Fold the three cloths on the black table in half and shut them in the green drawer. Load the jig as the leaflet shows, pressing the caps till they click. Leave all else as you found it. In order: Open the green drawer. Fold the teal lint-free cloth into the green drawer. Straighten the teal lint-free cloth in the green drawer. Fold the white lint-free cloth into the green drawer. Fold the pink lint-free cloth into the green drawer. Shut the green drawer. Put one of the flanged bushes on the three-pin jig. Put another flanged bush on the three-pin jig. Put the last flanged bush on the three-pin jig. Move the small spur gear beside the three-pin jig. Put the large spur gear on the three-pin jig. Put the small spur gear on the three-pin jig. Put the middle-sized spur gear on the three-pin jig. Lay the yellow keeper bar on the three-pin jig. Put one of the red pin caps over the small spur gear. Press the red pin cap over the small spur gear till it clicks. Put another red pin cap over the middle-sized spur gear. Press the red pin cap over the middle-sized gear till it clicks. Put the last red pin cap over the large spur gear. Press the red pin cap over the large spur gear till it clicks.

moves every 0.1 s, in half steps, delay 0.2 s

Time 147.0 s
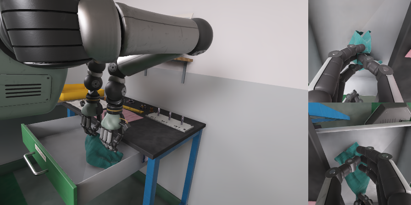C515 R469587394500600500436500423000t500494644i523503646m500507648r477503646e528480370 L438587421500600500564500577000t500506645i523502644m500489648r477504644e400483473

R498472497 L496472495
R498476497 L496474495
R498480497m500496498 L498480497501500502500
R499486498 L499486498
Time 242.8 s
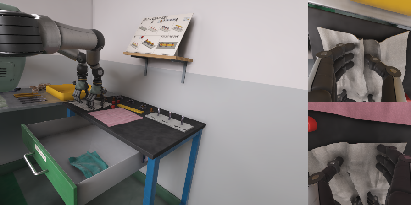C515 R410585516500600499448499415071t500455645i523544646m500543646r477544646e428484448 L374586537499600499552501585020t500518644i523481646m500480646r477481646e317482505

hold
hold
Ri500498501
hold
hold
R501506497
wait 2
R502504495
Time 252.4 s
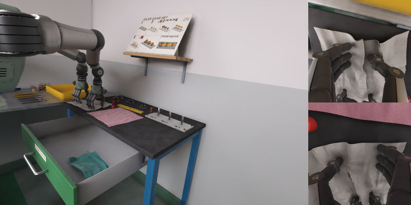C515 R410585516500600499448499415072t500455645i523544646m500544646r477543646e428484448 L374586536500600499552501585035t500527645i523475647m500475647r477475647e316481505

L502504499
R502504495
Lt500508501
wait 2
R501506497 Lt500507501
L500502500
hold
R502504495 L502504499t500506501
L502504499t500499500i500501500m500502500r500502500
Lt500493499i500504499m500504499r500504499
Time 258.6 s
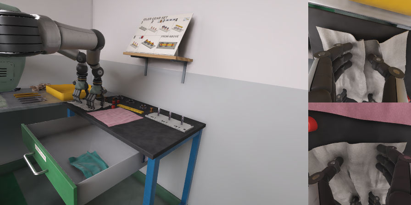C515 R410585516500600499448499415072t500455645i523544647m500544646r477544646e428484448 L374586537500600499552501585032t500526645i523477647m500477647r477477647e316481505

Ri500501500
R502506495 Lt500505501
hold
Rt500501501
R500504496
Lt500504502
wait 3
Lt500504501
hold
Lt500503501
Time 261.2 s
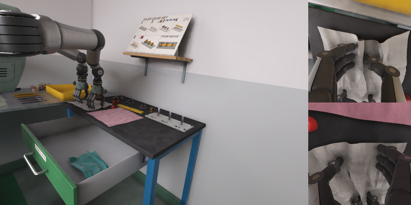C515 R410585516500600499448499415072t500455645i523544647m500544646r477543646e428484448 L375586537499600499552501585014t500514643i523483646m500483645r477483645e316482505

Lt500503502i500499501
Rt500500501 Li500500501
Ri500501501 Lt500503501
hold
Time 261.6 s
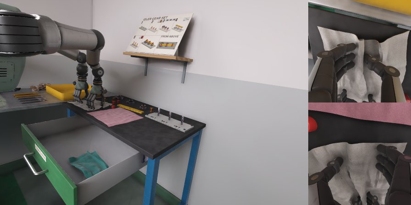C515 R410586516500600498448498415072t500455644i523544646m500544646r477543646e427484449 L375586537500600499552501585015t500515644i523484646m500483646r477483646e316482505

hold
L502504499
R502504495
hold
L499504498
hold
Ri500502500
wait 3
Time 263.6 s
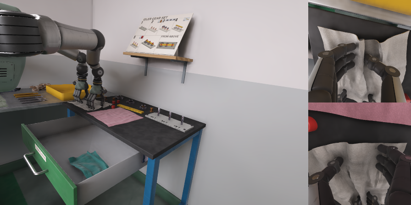C515 R410585516500600499448499415072t500455645i523545646m500544646r477543646e428484448 L374586536499600499552501585015t500516644i523484646m500483646r477483646e316482505

R500504496
Ri500499501
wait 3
R502506495
Ri500499500
hold
R501504497i500498500
hold
Rt500499499
R502506495
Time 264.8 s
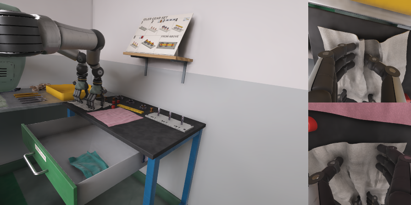C515 R410585516500600499448499415072t500455645i523544647m500544646r477543646e428484449 L374586537499600499552501585015t500516644i523484646m500483646r477483646e316482505

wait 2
R501504497i500498500
Rt500500501
Lt500504501i500498500m500499500r500499500
Rt500501501r500501500 Lt500505501i500497500m500498500r500498500
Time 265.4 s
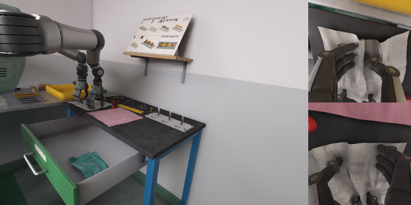C515 R410586516500600498448498415072t500454644i523544646m500544646r477543646e427484449 L374586537499600499552501585015t500516644i523484646m500483646r477483646e316482505

Lr500497500
Lt500506502i500496501m500498501r500497501
Lt500507502i500496501m500498501r500497501
Lt500508502i500496501m500497501r500497501
Lt500508502i500496501r500496501
Ri500497500 Lt500509502i500496501
Lm500497501
Lt500509502r500497501
Li500497501
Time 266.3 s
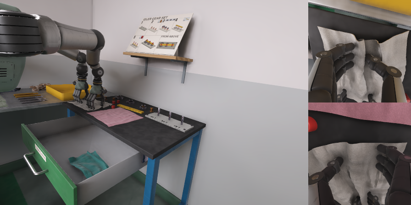C515 R410585516500600499448499415072t500455645i523544646m500544646r477544646e428484449 L374586537500600499552501585020t500519644i523481646m500481646r477481646e316482505

Lt500508502m500497501
hold
Lt500507503
Lt500504501i500499500m500499500r500499500
Rt500500501 L501504497t500498500i500502500m500502500r500502500
Lt500493498i500505499m500505499r500505499
Ri500497501 Lt500492498
Lt500493498i500504499m500505499
Lt500497499m500503499
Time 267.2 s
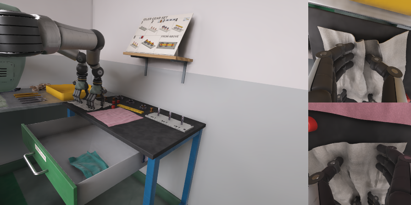C515 R410585516500600499448499415072t500455645i523543646m500544646r477544646e428484449 L375586537500600499552501585023t500521644i523481647m500481647r477481647e316482505

Lt500500501
Ri500499500 Lt500502501i500501500m500502500r500501500
Lm500501500
R502504495 Lt500503501
L502504499
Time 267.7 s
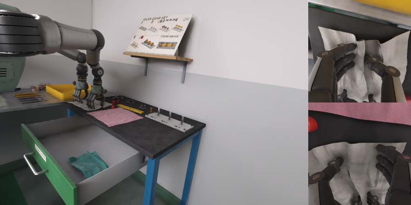C515 R410585516500600499448499415072t500455645i523543647m500544646r477544646e428484449 L374586536499600498552502585014t500515643i523483646m500484646r477483646e316482505

Li500500501
Rt500500499i500500499 Lt500503501
hold
R501506497 Lt500503501
Ri500501500
hold
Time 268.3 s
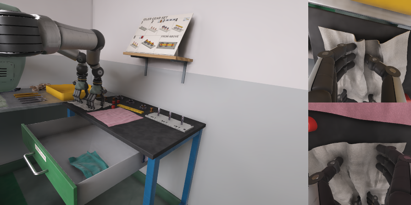C515 R410585516500600499448499415072t500455645i523542646m500544646r477544646e428484448 L374586536499600499552502585015t500516643i523483646m500484646r477483646e316482505

Rm500499500 L502502499t500503501
Rr500499500 Lr500500501
L502504499
Ri500501501r500499501
Rt500499501 Lm500500501
Rm500499501
hold
Rr500499500 L502504499
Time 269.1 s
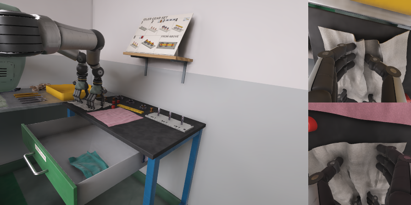C515 R410585516500600498448498415072t500455645i523543647m500544646r477544647e428484449 L374586536499600499552502585016t500518644i523483647m500484646r477483647e317482505

hold
Rm500500499
R502504495i500502500 Lr500501500
hold
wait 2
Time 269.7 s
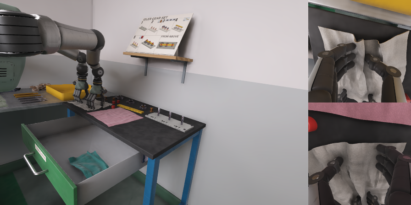C515 R410585516500600499448499415071t500455645i523543647m500543646r477544647e428484449 L374586536499600498552502585017t500518644i523483647m500484647r477483647e317482505

L500502500
Ri500503500
R500506496r500499499
L502504499
R500504496
Lm500499500r500500499
Rr500501501 Li500499500r500499500
Lt500501501m500498500
R502506495
Lt500502501
R500504496
Rr500501500 Lt500503501
L499504498m500498500
Rt500499500
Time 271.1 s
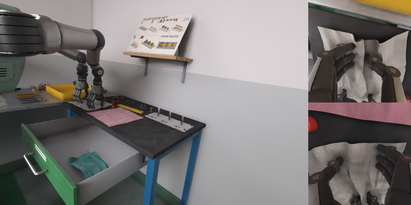C515 R410585516500600499448499415071t500455645i523544647m500543646r477543647e428484448 L375586537499600499552501585017t500518644i523482647m500483646r477482647e317482505

R502506495 Lt500504502
Lm500500501
R500504496 Lt500505502m500501500
Ri500502499 Lr500501500
Rr500501499
R502506495t500499499 Lt500506502i500500499
Ri500499500
hold
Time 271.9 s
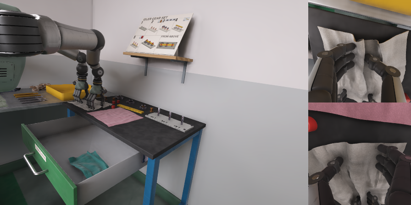C515 R410585516500600499448499415071t500455645i523545646m500543646r477543646e428484448 L375586537500600499552501585018t500518645i523482647m500482647r477482647e316482505

Ri500498501r500500501 Lt500506502i500500501
Rm500500501 Lt500507502i500500501r500499500
Rt500500501 L501502497
Ri500498501
Rm500501500 L500504500t500507502
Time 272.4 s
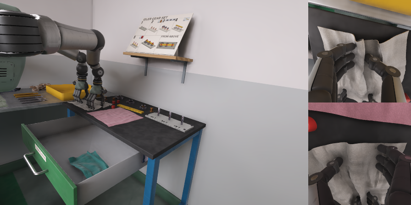C515 R410586516499600498448498415072t500454644i523545646m500543646r477543646e428484448 L374586537500600499553501585018t500518645i523482647m500482647r477482647e316482505

Rr500501500
Rt500501501i500498500
hold
R501504497 Lt500508502
hold
Ri500497500
hold
L502504499
Lt500508502
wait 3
Lt500509502
hold
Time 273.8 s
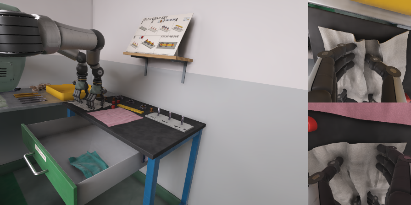C515 R410585516500600499448499415072t500455645i523544647m500544647r477544647e428484449 L374586536499600499552501585020t500520645i523483647m500482647r477482646e316482505

Rt500500499
hold
L502502499i500499500
Lt500508503
hold
L502504499
R503506497
Rt500501501 Lt500507502
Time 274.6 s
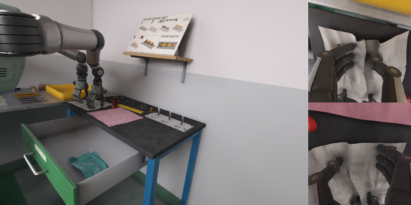C515 R410585516500600498448498415072t500454644i523544647m500544647r477544647e427484449 L374586536500600499552501585020t500520645i523482647m500482647r477482647e316481505

R501504497 L500504500
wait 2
Ri500498499 Lt500506502
hold
Rt500501500 L502502499t500500501i500501500
Lt500493498i500504499m500503499r500503499
Ri500501501 L502504499t500486495i500507498m500507498r500507498
Ri500502501m500499500 Lt500483493i500509497m500509497r500509497
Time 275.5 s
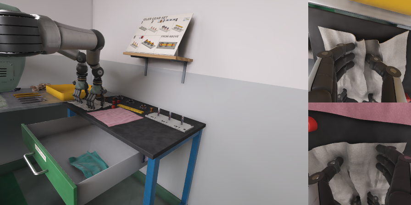C515 R410585516500600499448499415072t500455645i523542646m500544647r477544647e428484449 L374586536500600499553501585020t500520645i523482647m500482647r477482647e316481505

Rr500499500 Lt500488495i500506498m500506498r500506498
Lt500496499i500503500m500502500r500503500
Ri500502500 L501502497t500502502i500500501m500500501r500499501
Rr500498500 Lt500504502i500499501m500500501
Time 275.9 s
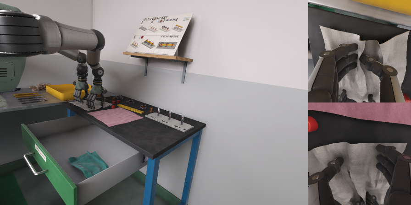C515 R410585516500600499448499415071t500456645i523542646m500544647r477545647e428484448 L375586537499600499552501585000t500507641i523489645m500489644r477489644e316482505

Ri500503500 L499504498t500504502m500499501r500498501
Rt500499500
Lt500503502i500498501
Rt500499501i500503501 Lt500503502r500498501
Rr500498500 Lt500504502m500498501
hold
Ri500503500r500499500
Rr500501500
Ri500504500 Lr500498501
hold
Rt500498500 L499504498
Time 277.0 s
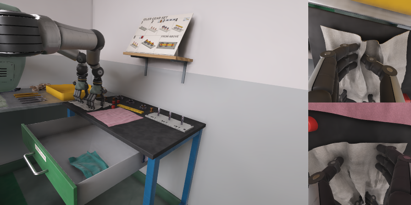C515 R410585516500600499448499415071t500455645i523544647m500544647r477543647e428484449 L375586537499600499552501585003t500510643i523489645m500489645r477489645e316482505

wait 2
R502504495
hold
Li500498501
Rt500498499
R500504496
hold
R500504496i500502500
hold
R500506496
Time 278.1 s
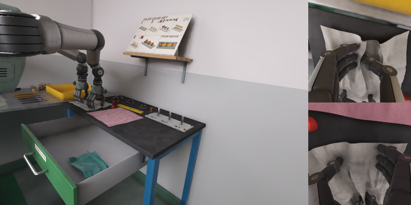C515 R410585516500600498448498415071t500455644i523544647m500544647r477543647e428484449 L375586537499600499552501585004t500510643i523489645m500489645r477489645e316482505

hold
R500504496t500499501 Lr500498501
hold
hold
hold
hold
Lt500504502
Rr500501500
hold
hold
hold
hold
hold
hold
hold
hold
Ri500502500
hold
hold
hold
hold
hold
Rm500501500
hold
hold
hold
Rt500499500
Ri500501500
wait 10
Rt500500501r500501501
hold
hold
R500504496
hold
Rt500499500i500499500r500501500
hold
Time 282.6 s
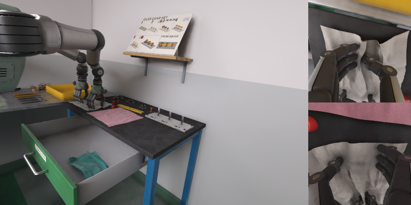C515 R410585516500600499448499415072t500455645i523544646m500544647r477544647e428484448 L375586537500600499552501585004t500510643i523489645m500488645r477489645e316482505

hold
hold
hold
Rr500501499
Rt500499499
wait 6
R500504496
hold
Rt500500501i500500501
hold
hold
Ri500501500
Rr500499500
hold
Rt500501500
hold
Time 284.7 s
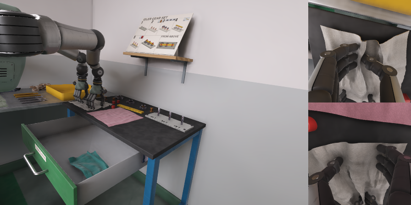C515 R410585516500600499448499415072t500454645i523543647m500544647r477544646e428484449 L375586537500600499552501585004t500510643i523489645m500488645r477489645e316482505

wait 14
Rt500501501
hold
hold
R502504495
hold
hold
hold
L499504498
hold
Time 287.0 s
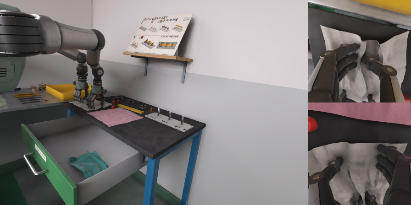C515 R410585516500600499448499415072t500455645i523544647m500544646r477544646e428484448 L375586537500600499552501585004t500510643i523489645m500488645r477489645e316482505

Rt500500499
hold
hold
hold
R500504496
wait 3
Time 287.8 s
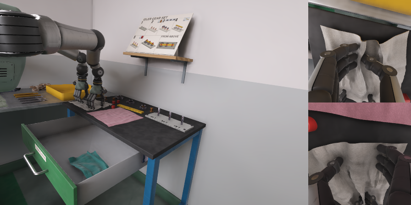C515 R410585516500600499448499415072t500455645i523544647m500544646r477544646e428484449 L375586537500600499552501585004t500510643i523489645m500488645r477489645e316482505

hold
hold
Rt500501501
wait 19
Rt500500499
hold
hold
hold
Rm500499500 Lm500499501
Rt500500501i500500501
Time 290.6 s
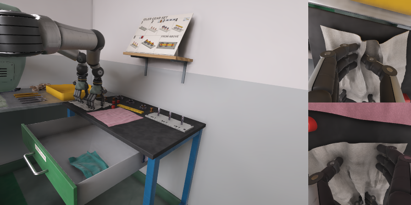C515 R410585516500600498448498415072t500454644i523544646m500544646r477543646e428484449 L375586537500600499552501585004t500510643i523489645m500488645r477489645e316482505

hold
hold
hold
Ri500501500
hold
Rt500501500
hold
hold
Ri500501500
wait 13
Rt500501501
hold
hold
hold
hold
hold
hold
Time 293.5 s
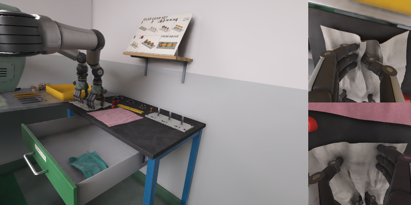C515 R410585516500600499448499415071t500455645i523544647m500543647r477543646e428484448 L375586537500600499552501585004t500510643i523488645m500489646r477488645e316482505

hold
R500504496t500500499
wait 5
R500504496
hold
hold
hold
Rt500501501i500501500
hold
hold
hold
hold
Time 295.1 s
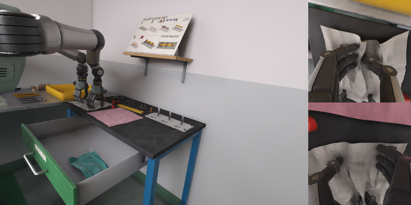C515 R410585516500600499448499415071t500455645i523544647m500543646r477543646e428484449 L375586537500600499552501585004t500510643i523488645m500489646r477488645e316482505

hold
hold
hold
hold
hold
hold
hold
hold
hold
hold
hold
hold
hold
Rt500499500
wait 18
Rt500500499
hold
hold
hold
Rm500501500
Rt500500501
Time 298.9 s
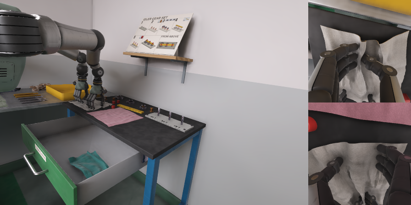C515 R410585516500600498448499415071t500454644i523544646m500543646r477543646e428484449 L375586537500600499552501585004t500510643i523488645m500489646r477488645e316482505

Rt500501501
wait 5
Ri500500501
hold
hold
hold
hold
Ri500501500
hold
Rt500501501
hold
hold
R501498497
hold
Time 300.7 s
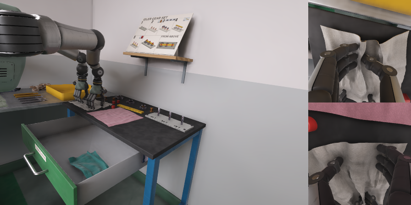C515 R410585516500600499448499415072t500455645i523544647m500544646r477543646e428484449 L375586537500600499552501585004t500510643i523488645m500489646r477488645e316482505

R500500496
hold
Rt500500499
hold
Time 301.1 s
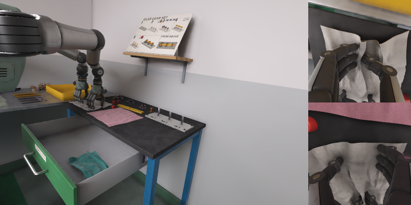C515 R410585516500600499448499415072t500455646i523544647m500544646r477543646e428484448 L375586537499600499552501585004t500510643i523488645m500489646r477488645e316482505

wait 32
Rt500500501
hold
hold
hold
hold
hold
hold
Rt500501499
hold
hold
hold
hold
hold
Rt500499500
hold
hold
R501496497
Rt500498500i500501499m500501500r500502500
R501496497t500496500i500503499m500503500r500504500
Ri500503500
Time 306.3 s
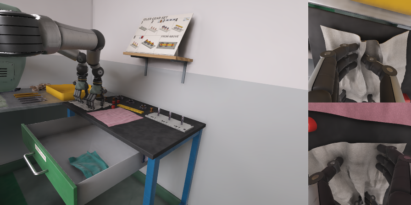C515 R410585515500600498448498415072t500455645i523544647m500544646r477543646e428484448 L375586537499600499552501585004t500510643i523488645m500489646r477488645e316482505

hold
Rt500499500
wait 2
R501502497
R501506497502500499500
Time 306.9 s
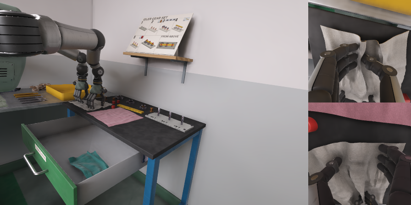C515 R410585515500600498448498415077t500452645i523547647m500546646r477547646e428483448 L375586537499600499552501585004t500510643i523488645m500489646r477488645e316482505

R501510497
R501508497
hold
R501506497i500499500
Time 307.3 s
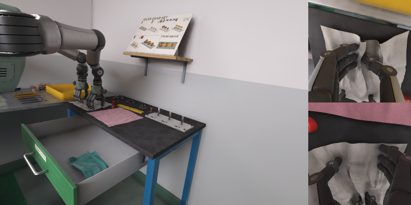C515 R410585516500600499448499415077t500452645i523548647m500547646r477547646e428484448 L375586537500600499552501585004t500510643i523488646m500489646r477488646e316482505

hold
R501504497
Rt500503500i500496500m500497500r500497500
Rt500506500r500496500
Rt500517499i500491500m500491500r500490500
Rt500529496i500485499m500485499r500485499
Rt500533494i500481499m500482499r500483499
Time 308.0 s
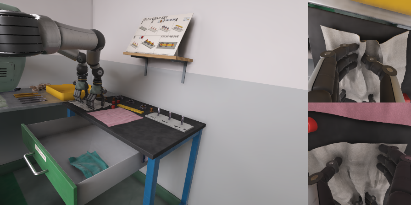C515 R411585516500600499448499415075t500453645i523547646m500546646r477545646e428484448 L375586537500600499552501585004t500510643i523488646m500489646r477488646e316482505

Ri500483498m500484498r500485498
Rt500513496i500488499m500489499r500491499
Rt500495502i500497500m500499500r500501501
R502502499t500480505i500505501m500509501r500510502
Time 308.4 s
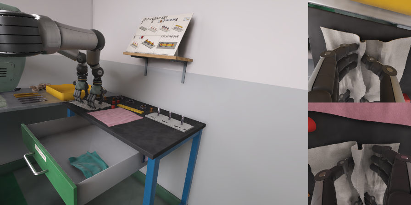C515 R410586515500600499448499415029t500483640i523532645m500529645r477528645e428484448 L375586537500600499552501585004t500510643i523488646m500489646r477488646e316482505

Rt500476505i500507501m500511501r500512501
Ri500508501m500511501r500513501
Rt500486502i500508501m500509501r500512501
Rt500487502m500507501r500509501
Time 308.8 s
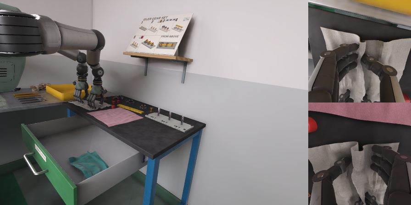C515 R410586516500600499448499415047t500471643i523534646m500535646r477533646e428484448 L375586537499600499552501585004t500510643i523488646m500489646r477488646e316482505

Rt500488501i500505501
Rt500488501i500504501
Rt500488501m500502500
Rt500500501i500497500m500497500r500497500
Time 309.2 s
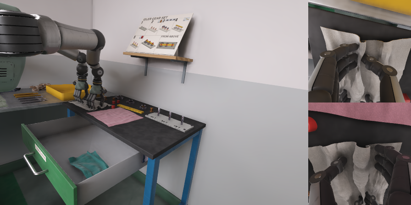C515 R410585516500600499448499415061t500462645i523539647m500541647r477541647e428484448 L375586537500600499552501585004t500510643i523488646m500489646r477488646e316482505

R501504497t500502500m500495500r500495500
Rt500503500i500497500
R501504497t500501500i500499500m500500499r500500499
Rt500511498i500494499m500495499r500495499
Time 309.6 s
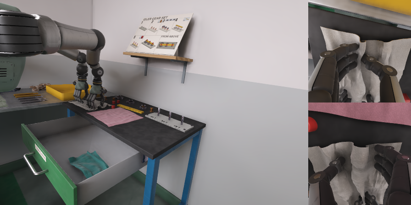C515 R410585516500600499448499415062t500460645i523539647m500539647r477540647e428484448 L375586537500600499552501585004t500510643i523488646m500489646r477488646e316482505

Rt500521496i500489499m500490499r500490499
Rt500528493i500484498m500486499r500486499
Rt500522495i500486498
R502504499t500491503i500499501m500503501r500502501
Rt500481504i500508501m500510501r500509501
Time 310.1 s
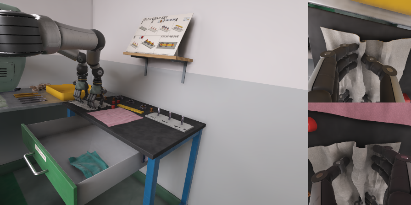C515 R410585515500600499448499415039t500474642i523534646m500531646r477531646e428484448 L375586537499600499552501585004t500510643i523488646m500489646r477488646e316482505

R501500497500500500500t500480504i500512501m500512501r500510501 L501498497
R497500495i500512501m500511501r500510501
Rt500492501i500509501r500508501
Rt500493501i500506501m500505500 L499500498
